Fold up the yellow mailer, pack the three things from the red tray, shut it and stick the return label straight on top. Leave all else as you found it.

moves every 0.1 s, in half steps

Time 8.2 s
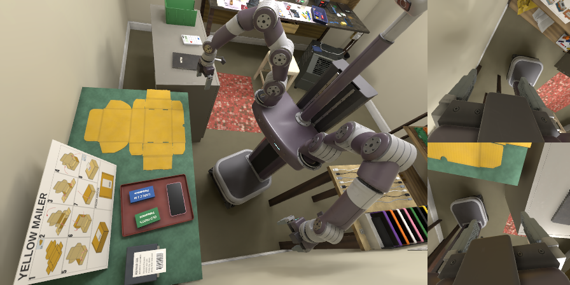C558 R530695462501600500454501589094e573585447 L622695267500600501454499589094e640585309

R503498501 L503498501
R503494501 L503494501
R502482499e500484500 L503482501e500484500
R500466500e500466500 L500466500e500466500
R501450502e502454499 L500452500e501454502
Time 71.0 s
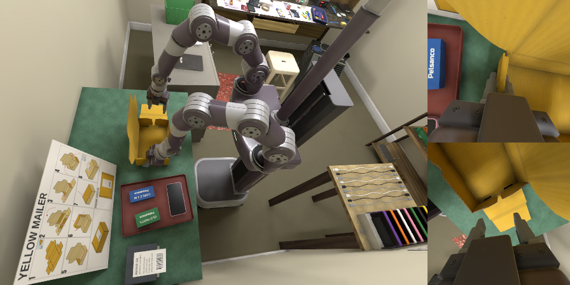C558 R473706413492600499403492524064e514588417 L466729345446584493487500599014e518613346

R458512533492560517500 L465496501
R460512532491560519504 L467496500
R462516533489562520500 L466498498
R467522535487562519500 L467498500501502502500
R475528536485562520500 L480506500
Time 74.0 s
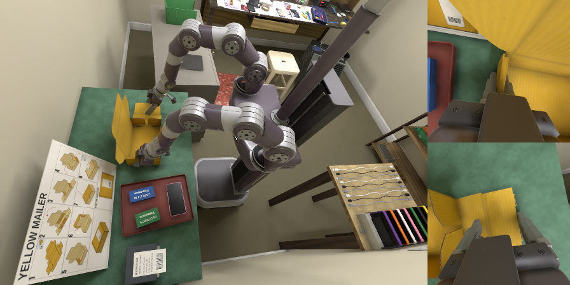C558 R458728430454588487489509599082e506611434 L456730345447585494488499599014e515617344

R506458480496498500500
R505460473
R504470476
R500514504496500500500
R499556536
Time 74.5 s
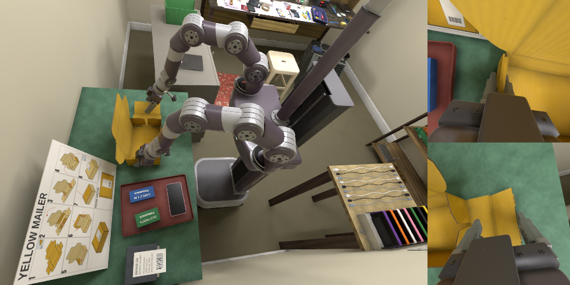C558 R458724429454588486489510599081e507605433 L456730345447585495488499599014e515617344

R501554535496500500500
R501524517
hold
hold
hold
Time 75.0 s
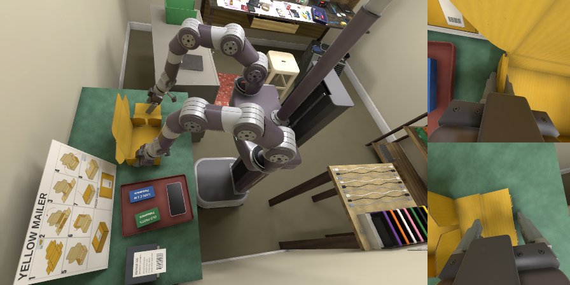C558 R458729432454588484489512599080e505612438 L456730345447585495488499599014e515617344

hold
hold
R501504488497500499500
R502504479493500499500
R502480481482500499500
R501452488471500498500
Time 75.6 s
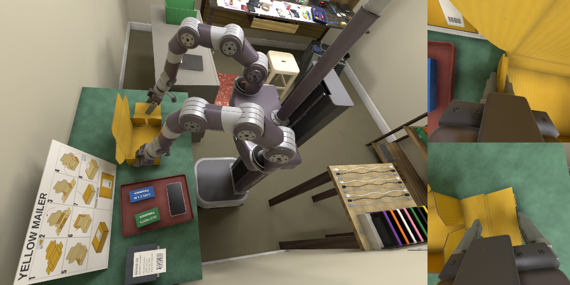C558 R458727429455586477490521597081e505612438 L456730345447585495488499599014e515617344

R504450489470498496500
R505462487479498497491
R504472480
R504480474498500501473
R502492475505500502500
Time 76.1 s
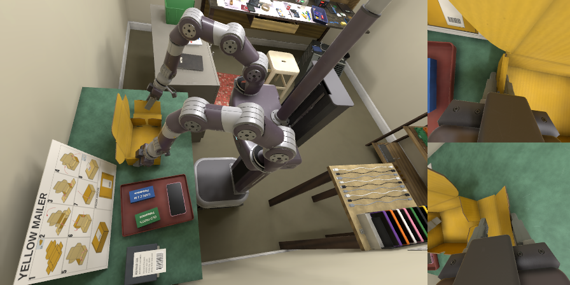C558 R458718426456584467490532594053e505605441 L456730345447585495488499599014e515617344

R502500481512500501477
R501504493509500500500
R501506502506498499500
R500506504
R501502502
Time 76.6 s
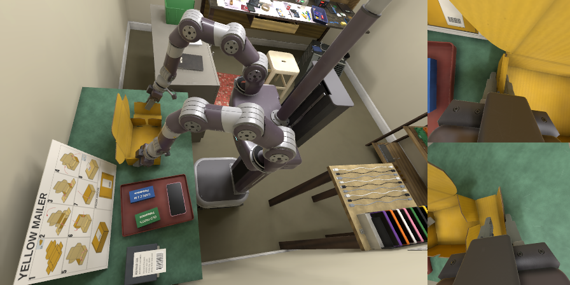C558 R458720425456586472489526596030e505604438 L456730345447585495488499599014e515617344

hold
R501500497500500500470
hold
hold
hold
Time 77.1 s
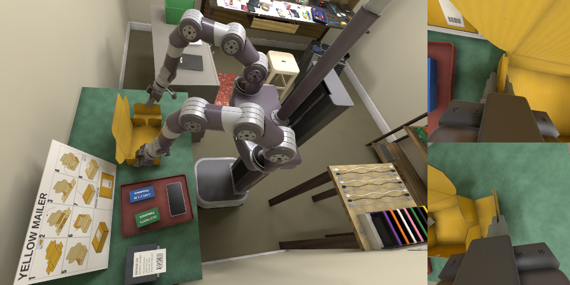C558 R458720426456586472490526596002e505604438 L456730345447585495488499599014e515617344

R502496495
R502476490501500502500
R503454483503500503500
R505440467510498502500
R504440452515498504500
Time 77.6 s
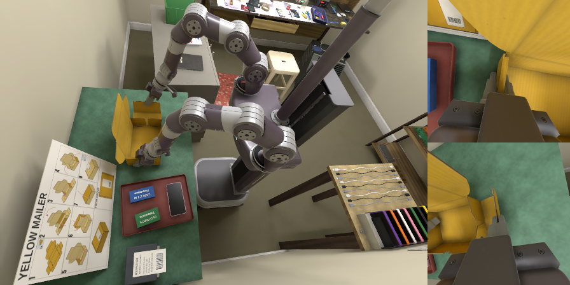C558 R459710422456587479490519598002e508596434 L456730345447585494488499599014e515617344

R507446433520498504500
R507456424524498504500
R508474430522498505500
R508490441515498504500
R507498448512498503500
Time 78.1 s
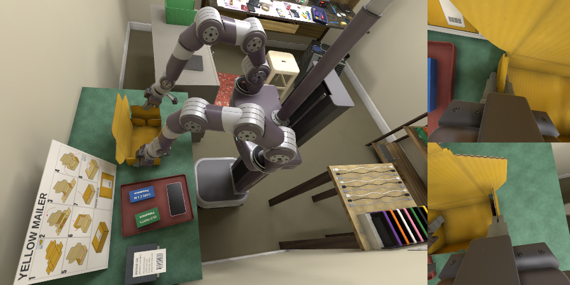C558 R460701408454589497490498599002e519589416 L456730345447585495488499599014e515617344

R505502449513498505500
R504504456511498504500
R501506473
R499506487
hold
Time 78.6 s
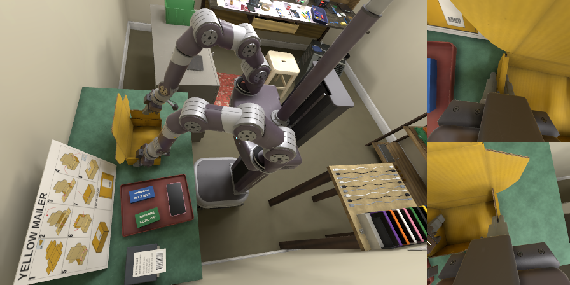C558 R461701402453588504490490599002e516587408 L456730345447585495489499599014e515617344

hold
R499506494496498502524
hold
R499506494
hold
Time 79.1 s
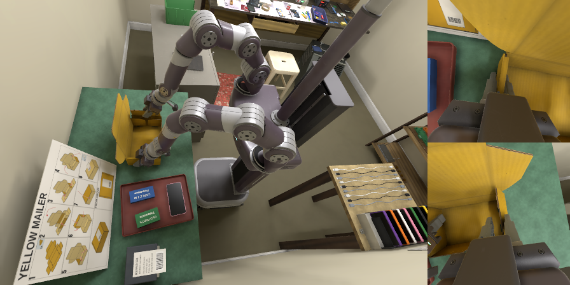C558 R461702402453588503489491599026e516588408 L456730345447585495489499599014e515617344

R499494503
R498490514494500501500
R497488523491500500500
R499486527488500499500
R499486527488500499500
